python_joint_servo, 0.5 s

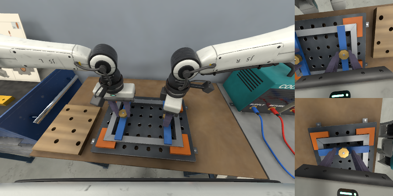R joints 110 29 -110 118 -79 74 12, 364 -89 927, 0 0 -100, -95 31 0, 64. L joints 105 33 -105 116 -81 79 -102, 380 110 929, 0 1 -100, 4 100 1, 38. Torso joints 352. Base. Head 0 50. Camera 147 0 1316, 64 0 -77, 0 -100 0
right.servo_j([1.921, 0.505, -1.911, 2.058, -1.370, 1.289, 0.211])
right.gripper.move(0.064)
left.servo_j([1.835, 0.585, -1.827, 2.029, -1.419, 1.385, -1.778])
left.gripper.move(0.038)
torso.move(0.352)
base.move(0.000, 0.000, 0.000)
head.move(0.001, 0.872)

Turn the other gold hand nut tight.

right.servo_j([1.932, 0.508, -1.902, 2.062, -1.361, 1.298, 0.218])
left.servo_j([1.843, 0.586, -1.815, 2.022, -1.399, 1.399, -1.801])
left.gripper.move(0.064)
